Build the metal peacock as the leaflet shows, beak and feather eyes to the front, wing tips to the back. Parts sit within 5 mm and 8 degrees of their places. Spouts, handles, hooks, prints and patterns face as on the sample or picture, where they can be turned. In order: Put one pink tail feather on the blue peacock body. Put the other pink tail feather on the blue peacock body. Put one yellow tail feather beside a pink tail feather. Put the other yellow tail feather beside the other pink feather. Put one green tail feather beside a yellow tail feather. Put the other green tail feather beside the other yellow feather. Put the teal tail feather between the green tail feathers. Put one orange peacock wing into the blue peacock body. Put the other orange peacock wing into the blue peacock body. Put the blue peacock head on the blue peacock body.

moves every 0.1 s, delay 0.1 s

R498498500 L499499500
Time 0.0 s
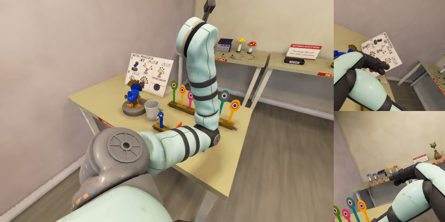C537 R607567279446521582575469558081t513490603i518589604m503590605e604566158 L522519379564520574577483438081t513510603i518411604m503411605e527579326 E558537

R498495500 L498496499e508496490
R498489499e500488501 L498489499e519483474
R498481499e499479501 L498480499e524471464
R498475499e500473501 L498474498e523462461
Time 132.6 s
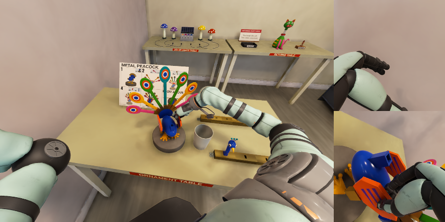C543 R512617369485591539405496470004t512532605i518548605m503548605e594583314 L349516270431520569567483572081t513510603i518411604m503411605e430563285 E472543

Rt500499500i500501500m500501500
Rt500499500i500502500m500502500
Rt500498500i500502500m500502500
Rt500498500i500502500m500502500
Rt500497500i500503500m500503500
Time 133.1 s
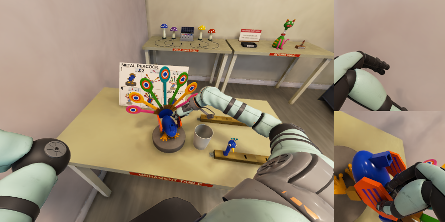C543 R512617369485591539405497470009t512529605i518550605m503551605e594583313 L349516270431520569567483572081t513510603i518411604m503411605e430563285 E472543

Rt500497500m500502500
Ri500501500m500501500
Rt501499500
R499497499t501498500i500501500m500501500
R499489499
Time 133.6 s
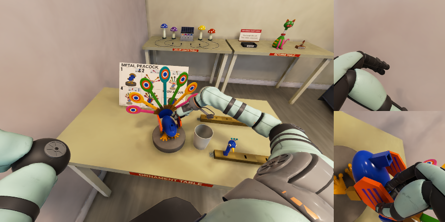C543 R512617369485591539405497470014t512526605i518552605m503553605e594583314 L349516270431520569567483572081t513510603i518411604m503411605e430563285 E472543

R501480498500501501500t500498500i500502500m500502500
R510478494497505503500t500493500i500507500m500507500
R519482489494510505500t500490500i500510500m500510500
R526489486492513506500
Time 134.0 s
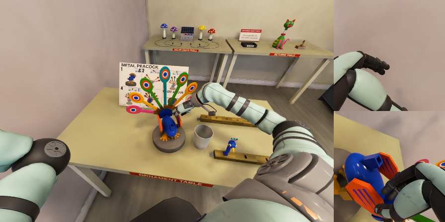C543 R515610368484591537403493476023t513522605i518557605m503557605e600578311 L349516270431520569567483572081t513510603i518411604m503411605e430563284 E472543

R529495486492514506500
R530498487491515507500
R529498487491515507500e520497470
R529498487491515507500
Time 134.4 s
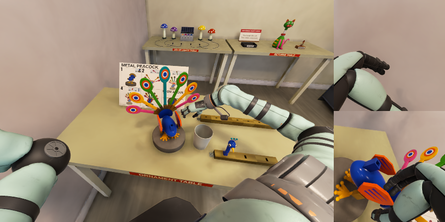C543 R528608363481594529402481499036t512515605i518563605m503564605e610574299 L349516270431519569567483572081t513510603i518411604m503411605e429563285 E472543

R529498487491515507500
R529497488491515507500
R529496488491515507500
R530497488491514506500
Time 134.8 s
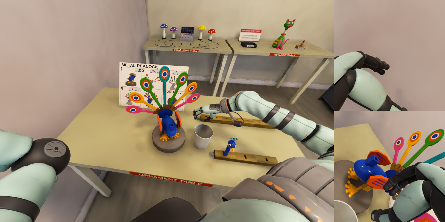C543 R539607358477595521406473521036t512515605i518563605m503564605e615573288 L349516270431520569567483572081t513510603i518411604m503411605e429563285 E472543

R530497488492514506500
R529497488492515507500
R529497488491515507500
R528497488491515507500
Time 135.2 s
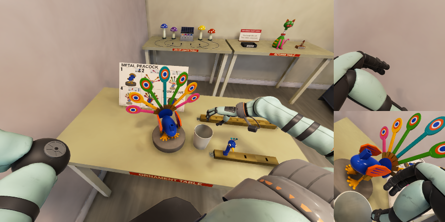C543 R552607353471595515417467545036t512515605i518563605m503564605e619573274 L349516270431520569567483572081t513510603i518411604m503411605e429563285 E472543

R527498489491515506500
R526500489491514506500
R524503489491514507500
R522505490492515507500
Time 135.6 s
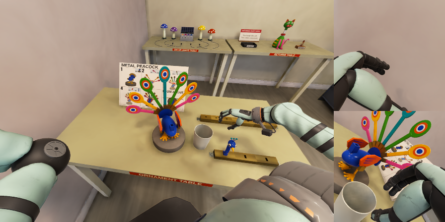C543 R564606348464593509433468567036t512515605i518563605m503564605e620571262 L349516270431520569567483572081t513510603i518411604m503411605e429563285 E472543

R521506490492515506500
R519508490491515507500
R517511490491515507500
R515513490491515507500
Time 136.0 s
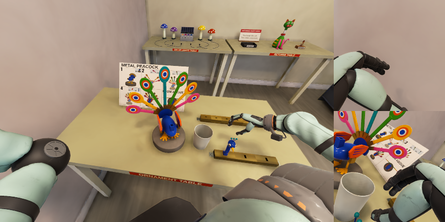C543 R574610344456589506454471584036t512515605i518563605m503564605e620571252 L349516270431519569567483572081t513510603i518411604m503411605e429563285 E472543

R513515491491514506500e494510484
R512517491491514506500
R510519492492515507500
R508521492491515507500
